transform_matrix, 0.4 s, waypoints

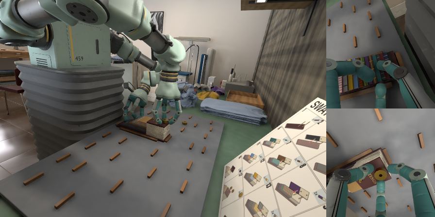R 483 13 95, 0 0 -100, 55 -84 0, 31, tips 0 -24 147, 20 12 147, -20 12 146. L 302 17 50, 1 -75 -66, -99 -9 9, 9, tips 0 0 146, 16 -10 109, -16 -9 108. Base. Camera 693 -482 330, -39 86 -34, 90 44 8
right matrix: 0.838 0.545 0.000 0.483 0.545 -0.838 -0.002 0.013 -0.001 0.002 -1.000 0.095; gripper: 0.031; thumb: 0.000 -0.024 0.147; index: 0.020 0.012 0.147; middle: -0.020 0.012 0.146
left matrix: 0.125 -0.992 0.005 0.302 -0.651 -0.086 -0.754 0.017 0.749 0.091 -0.657 0.050; gripper: 0.009; thumb: 0.000 0.000 0.146; index: 0.016 -0.010 0.109; middle: -0.016 -0.009 0.108
base: 0.000 0.000 0.000

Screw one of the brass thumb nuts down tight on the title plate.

right matrix: 0.835 0.550 -0.001 0.483 0.550 -0.835 -0.003 0.013 -0.002 0.002 -1.000 0.095; gripper: 0.022; thumb: 0.000 -0.018 0.147; index: 0.016 0.009 0.147; middle: -0.016 0.009 0.146
left matrix: 0.137 -0.991 0.000 0.302 -0.665 -0.092 -0.741 0.018 0.734 0.101 -0.671 0.039; gripper: 0.014; thumb: 0.000 0.006 0.150; index: 0.016 -0.009 0.109
